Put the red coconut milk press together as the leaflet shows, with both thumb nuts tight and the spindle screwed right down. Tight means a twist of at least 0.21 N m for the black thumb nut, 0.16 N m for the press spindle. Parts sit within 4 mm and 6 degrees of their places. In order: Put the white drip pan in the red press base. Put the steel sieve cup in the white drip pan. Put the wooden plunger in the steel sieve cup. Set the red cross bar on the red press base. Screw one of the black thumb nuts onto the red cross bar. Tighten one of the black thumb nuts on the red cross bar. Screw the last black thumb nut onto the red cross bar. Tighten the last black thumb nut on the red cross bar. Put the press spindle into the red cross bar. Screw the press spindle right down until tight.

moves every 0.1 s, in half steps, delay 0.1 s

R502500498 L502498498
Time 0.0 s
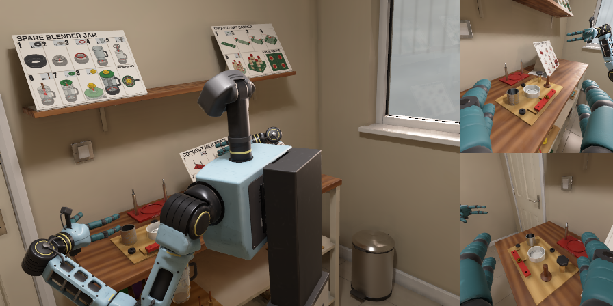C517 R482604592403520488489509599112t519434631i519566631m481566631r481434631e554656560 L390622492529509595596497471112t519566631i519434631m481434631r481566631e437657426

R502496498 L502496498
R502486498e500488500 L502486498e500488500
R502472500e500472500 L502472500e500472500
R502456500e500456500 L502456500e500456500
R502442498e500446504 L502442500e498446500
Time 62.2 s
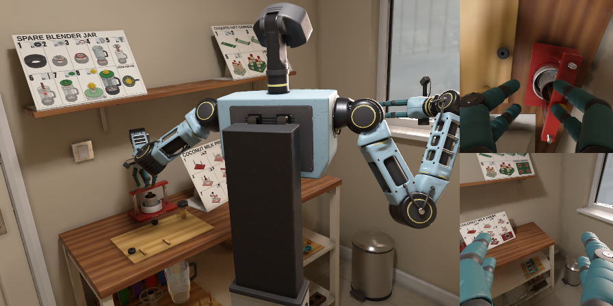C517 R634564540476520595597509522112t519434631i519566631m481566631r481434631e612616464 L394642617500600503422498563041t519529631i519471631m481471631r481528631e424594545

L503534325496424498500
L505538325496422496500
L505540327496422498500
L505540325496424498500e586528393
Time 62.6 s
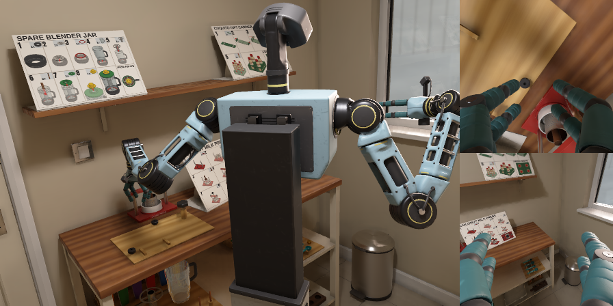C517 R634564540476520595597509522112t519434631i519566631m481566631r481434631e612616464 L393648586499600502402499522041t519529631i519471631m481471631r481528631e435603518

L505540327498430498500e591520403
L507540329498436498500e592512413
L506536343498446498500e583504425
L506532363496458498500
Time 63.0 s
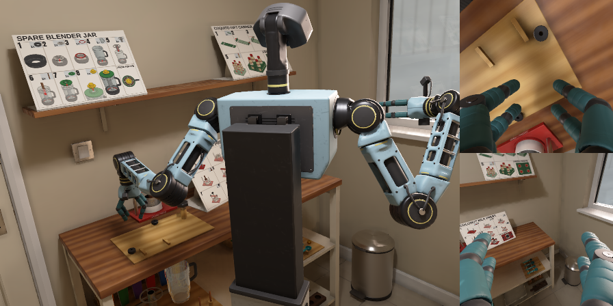C517 R634564540476520595597509522112t519434631i519566631m481566631r481434631e612616464 L393653562499600502401500488041t519529631i519471631m481471631r481528631e446605506

L505522407498472498500
hold
L501504482498494500500
hold
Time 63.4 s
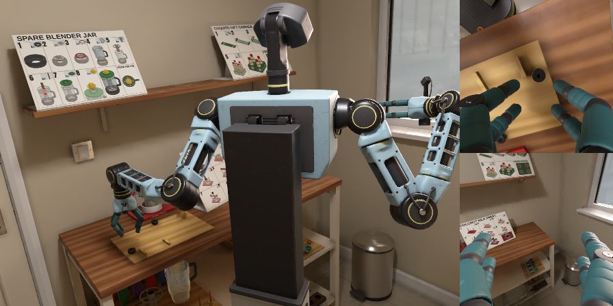C517 R635564540476520595597509522112t519434631i519566631m481566631r481434631e612616464 L394657544500600501405500469041t519529631i519471631m481471631r481528631e454605498

hold
hold
hold
L500500502
L500502504
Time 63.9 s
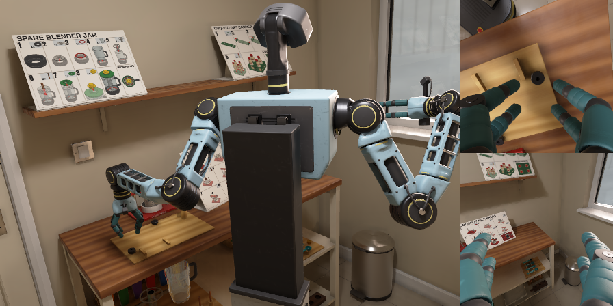C517 R634564540476520595597509522112t519434631i519566631m481566631r481434631e612616465 L394657544500600500405500469041t519529631i519471631m481471631r481528631e454605498

hold
L500502504
hold
hold
hold
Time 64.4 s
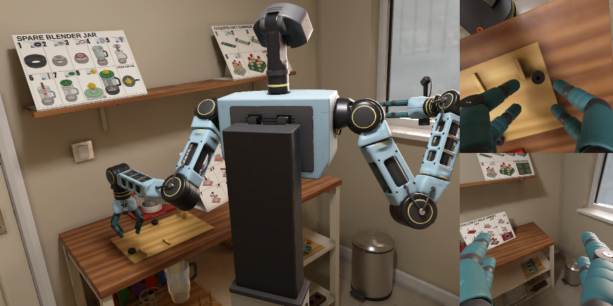C517 R634564540476520595597509522112t519434631i519566631m481566631r481434631e612616465 L394658544500600500405500469041t519529631i519471631m481471631r481528631e454605498

L498522500t500489500i500511501m500511501r500489501
L496544498t500496499i500504500m500504500r500496500
L494566498t500496499i500503500m500503500r500497500
L494574498t500495500i500505500m500505500r500495500
L498574500t500496500i500505500m500505500
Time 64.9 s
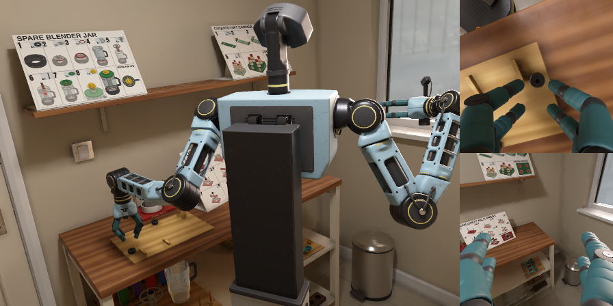C517 R635564540476520595597509522112t519434631i519566631m481566631r481434631e612616464 L393663544500600500405500469030t519523631i519477631m481477631r481523631e454606499

L500566500t500496500r500495500
L500554500i500503499r500497499
L500542502t500494498i500508497m500508497r500492497
L500526502t500499500i500503499m500503499r500496499
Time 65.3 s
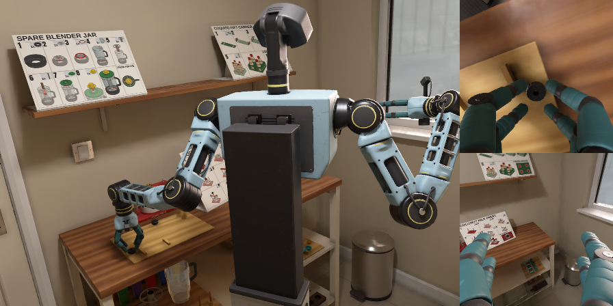C517 R634564540476520595597509522112t519434631i519566631m481566631r481434631e612616464 L393675544500600500405500468021t519519631i519482631m481481631r481518631e455608502

Lt500496499i500507498m500508498r500492498
L500504500t500502501i500497501m500498501r500502501
Li500497502m500497502r500504502
Lr500505502
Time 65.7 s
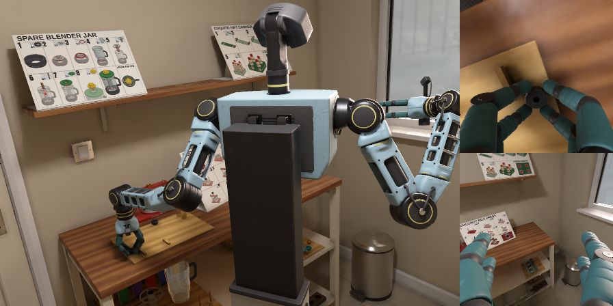C517 R634564540476520595597509522112t519434631i519566631m481566631r481434631e612616464 L393678544500600500405500469014t519516630i519486629m481486630r481513630e455609502

Lm500497501
Lt500496500i500504500m500504500r500495500
Li500505500m500505500
Lt500496500i500505500
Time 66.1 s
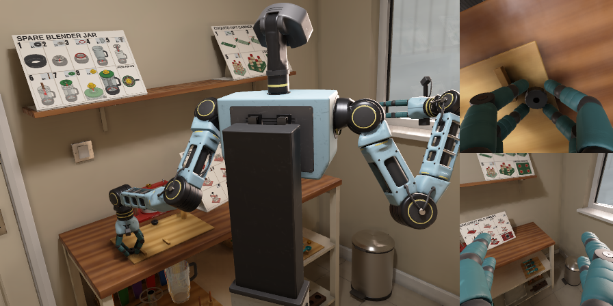C517 R634564540476520595597509522112t519434631i519566631m481566631r481434631e612616465 L393678544500600500405500469018t519517631i519483631m481483631r481516631e455609502

Lt500496500i500505500m500505500r500495500
L500500500500502500500t500496500i500505500m500505500r500495500
Lt500496500i500500499m500505500r500495500
Lt500496501i500499500m500505500r500494500
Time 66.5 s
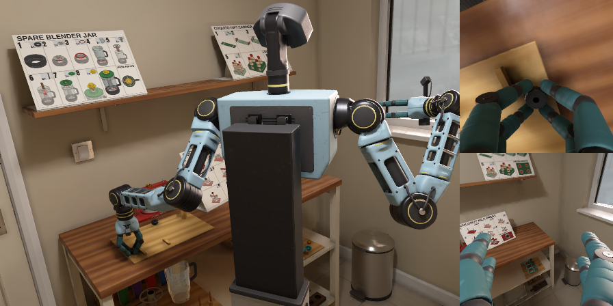C517 R634564540476520595597509522112t519434631i519566631m481566631r481434631e612616465 L393678544500600500405500469007t519511631i519488631m481489631r481511631e455609502

Lt500496500m500500499r500494499
Lt500499499i500506498m500504498r500495498
Lt500495497i500513496m500511496r500490495
L500500502t500493496i500516494m500515494r500487493
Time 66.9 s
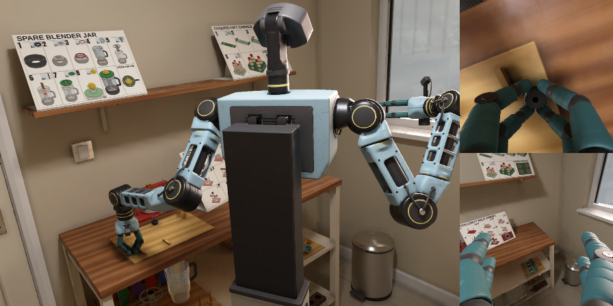C517 R634564540476520595597509522112t519434631i519566631m481566631r481434631e612616464 L393678544500600500405500469005t519508631i519487631m481490631r481507632e455608502

Lt500494498i500511496m500511496r500490495
hold
Lr500494497
Lr500495498
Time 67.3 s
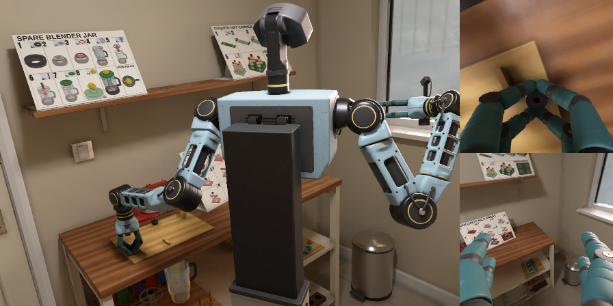C517 R634564540476520595597509522112t519434631i519566631m481566631r481434631e612616465 L393678544500600500405500469000t519507630i519493630m481498629r481502629e455609502

hold
hold
L501474508e502500502
L502448520500498500500
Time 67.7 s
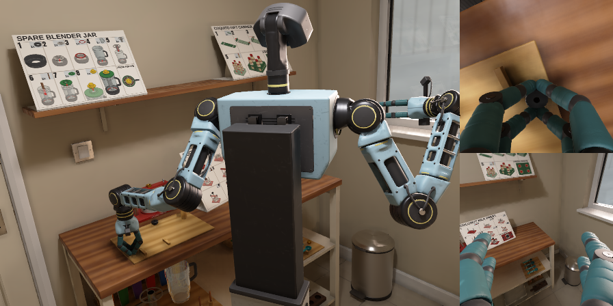C517 R634564540476520595597509522112t519434631i519566631m481566631r481434631e612616464 L393678544500600500405500469000t520506630i519493630m481498629r481503630e455609502

L502428556500492500500
L503422592500486500500i500509497m500506497r500493497
L504426626500478500500t499494498i500510496m500507497r500491496e443498546
L505434644500474500500t499494497i500511495m500508496r500490495e424486554
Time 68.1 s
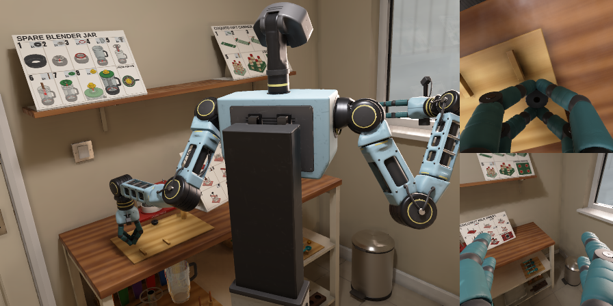C517 R635564540476520595597509522112t519434631i519566631m481566631r481434631e612616464 L393668551500600500406500466000t520506630i519493630m481497629r481503630e453609504

L506442652500470498500t499493497i500512494m500509495r500489495e410474559
L506446652500468498500m500510495e411472575
L506448654502466498500e416470587
L506450654502466500500e428472602
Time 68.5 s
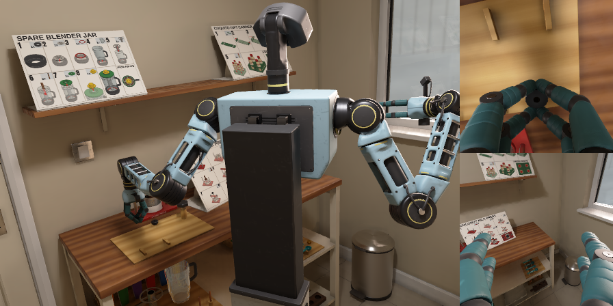C517 R634564540476520595597509522112t519434631i519566631m481566631r481434631e612616465 L394658574500600499412499452000t520506630i519493630m481497630r481503630e440606514

L506450656502464500500e432466609
L506450656502464500500e445466621
L506450656502464500500
L506450656502466500500
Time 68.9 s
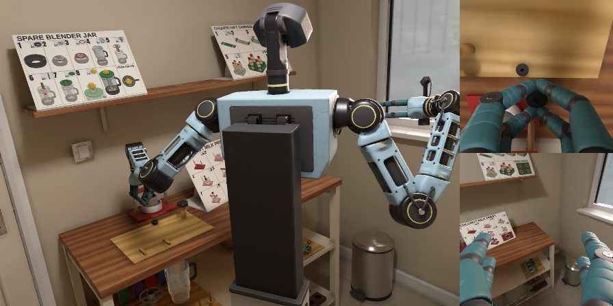C517 R634564540476520595597509522112t519434631i519566631m481566631r481434631e612616465 L395651599500600499423500436000t520506630i519493630m481498630r481503630e429601531

L506450654502470500500
L506450652502472502500
L505454640502476502500
L503458618502480502500
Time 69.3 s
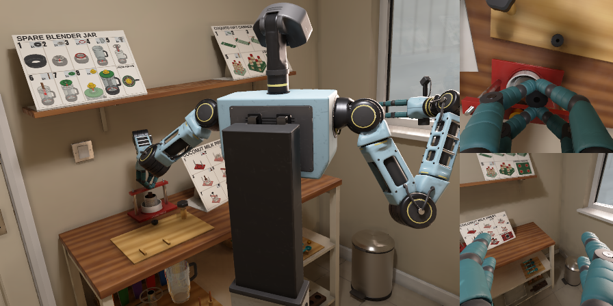C517 R634564540476520595597509522112t519434631i519566631m481566631r481434631e612616464 L397644624501600499436500423000t520506630i519493630m481498630r481503630e426594554

L500468578
hold
hold
Lt499495498i500510496m500508496r500491495
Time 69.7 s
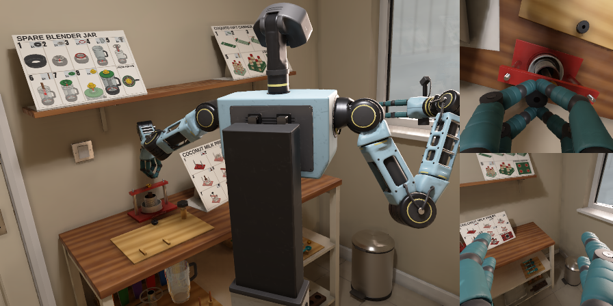C517 R634564541476520595597509522112t519434631i519566631m481566631r481434631e612616465 L398638640500600499443499418000t520506630i519493630m481498630r481503630e427585570

Lt499496498i500508497m500506497r500492496
hold
hold
hold
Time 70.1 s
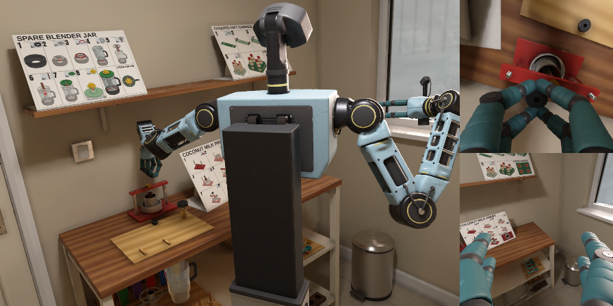C517 R634564540476520595597509522112t519434631i519566631m481566631r481434631e612616464 L398638640500600500443500418000t520506630i519492631m481498630r481503630e428585570

L502498496
hold
hold
hold
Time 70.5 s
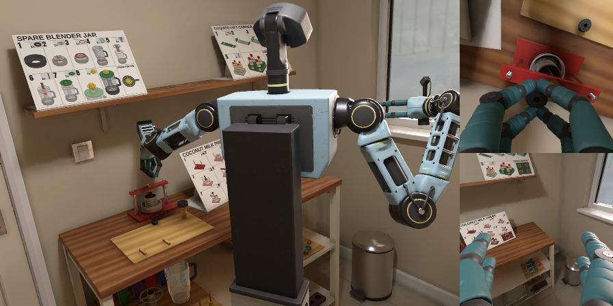C517 R634564540476520595597509522112t519434631i519566631m481566631r481434631e612616464 L398638640500600500443500418000t520506630i519492631m481497630r481503630e427585570

L525504514
L548510528
L561518539
L557522536
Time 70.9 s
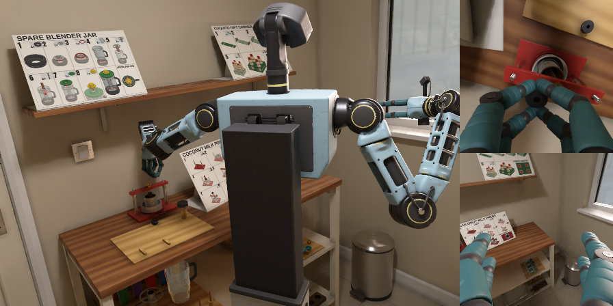C517 R634564540476520595597509522112t519434631i519566631m481566631r481434631e612616464 L400639642500600500443500418000t520506630i519492631m481497630r481503630e428586571

L540516525t499495498i500510495m500507496r500491496
Lt499494497i500512494m500509495r500490495
Lt499495498i500510496m500507497r500491496
L502500498t499496498i500509496m500506497r500493496
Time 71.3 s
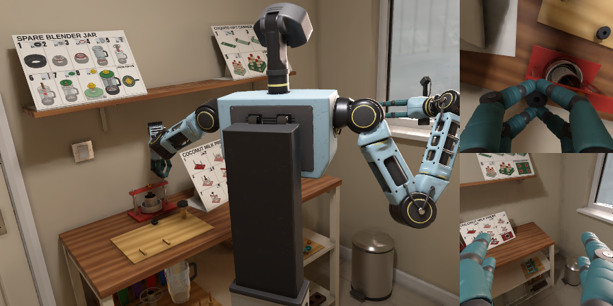C517 R635564541476520595597509522112t519434631i519566631m481566631r481434631e612616464 L408642647500600500443499418000t520506630i519493631m481497630r481503630e431587574

hold
hold
L502500498
L502504498
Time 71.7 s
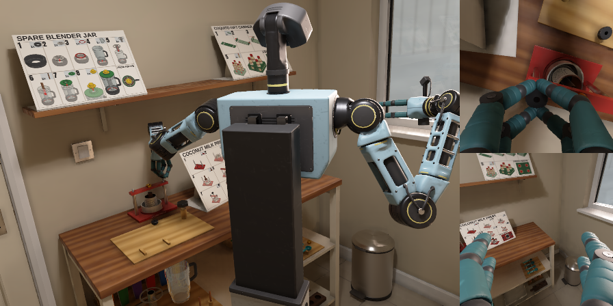C517 R634564540476520595597509522112t519434631i519566631m481566631r481434631e612616464 L408642647500600500443500418000t520506630i519492631m481498630r481503630e431587574

L500508496
L500510496
L500512496
L500512498
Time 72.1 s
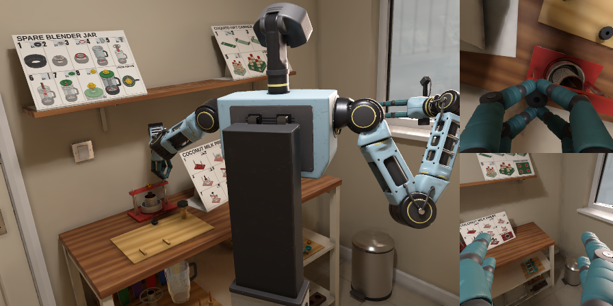C517 R634564540476520595597509522112t519434631i519566631m481566631r481434631e612616464 L408643647500600500443500418000t520506630i519492631m481498629r481504630e432587574

L502512498
L502498498t499494497i500511495m500508496r500491496
Lr500490496
hold
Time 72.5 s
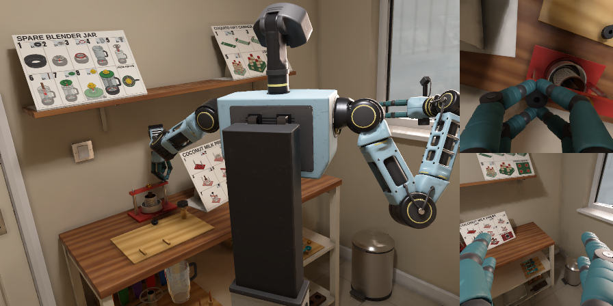C517 R634564540476520595597509522112t519434631i519566631m481566631r481434631e612616464 L408645647500600500443500418000t520506630i519493631m481498629r481503630e432588574

hold
hold
L502496496
Lt499493497i500513494m500510495r500489494
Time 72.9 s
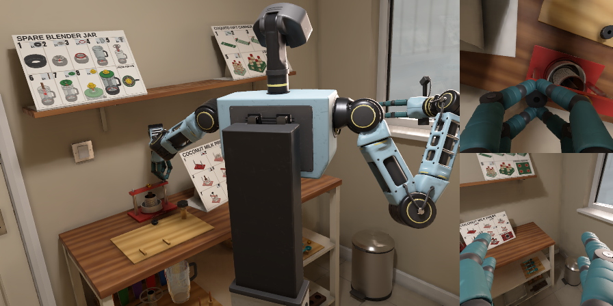C517 R634564540476520595597509522112t519434631i519566631m481566631r481434631e612616464 L408644647500600500443500418000t520506630i519493631m481497630r481503630e432588574

hold
L502498496
L502502496
hold
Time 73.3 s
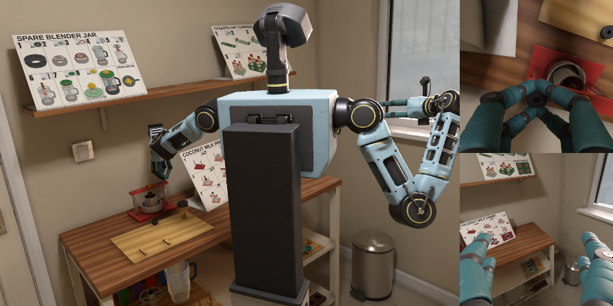C517 R634564540476520595597509522112t519434631i519566631m481566631r481434631e612616464 L408644647500600500443500418000t520505630i519493630m481497630r481503630e432587574

L502504496
hold
hold
hold
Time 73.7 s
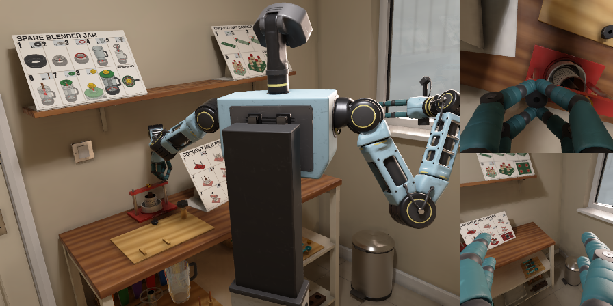C517 R634564540476520595597509522112t519434631i519566631m481566631r481434631e612616464 L408645647500600500443500418000t520505630i519493630m481497630r481503630e432588574

L502500496500498500500
hold
L502502496
hold
L502502496
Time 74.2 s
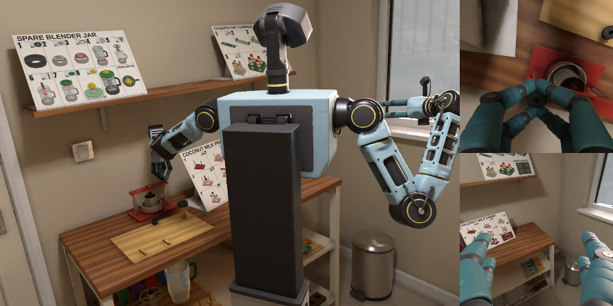C517 R634564540476520595597509522112t519434631i519566631m481566631r481434631e612616464 L408645647500600500443500418000t520505630i519493630m481497630r481503630e432588574

L504502496
L504502496
hold
L504502494
hold
